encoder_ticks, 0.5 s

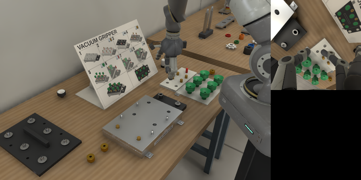R joints 53 39 -30 114 23 40 -19, 166 -480 903, 0 -1 -100, -10 -100 1, 34, tips 0 -30 176, 30 124 157, 0 27 178, -30 124 157. Torso joints 818. Base. Camera 562 501 1510, -19 -80 -56, -97 23 0
2647,2491,1711,3350,2309,2502,1828,34,0,-30,176,30,124,157,0,27,178,-30,124,157,818,0,0,2048

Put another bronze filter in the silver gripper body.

2725,2615,1674,3192,2347,2591,1930,34,0,-30,176,30,125,157,0,27,178,-30,125,157,818,0,0,2048
